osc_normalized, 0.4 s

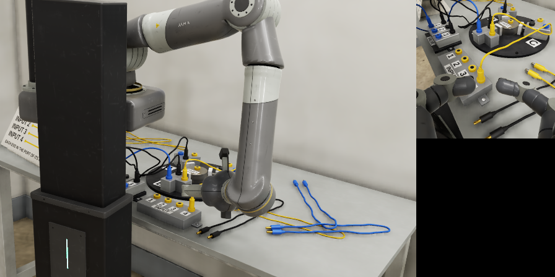R 86 -259 120, 66 66 -38, 68 -73 -8, 26, tips 0 -25 158, 30 123 159, 0 24 160, -30 122 159. Base. Camera -1023 -729 636, 88 38 -30, 41 -91 6

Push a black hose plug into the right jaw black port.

[0.017, -0.029, 0.002, -0.246, 0.533, -0.327, 0.66, 0.000, 0.000, 0.000, 0.000, 0.000, 0.000, 0.000, 0.000, 0.000, 0.000, 0.000, 0.000, 0.000, 0.000, 0.000]
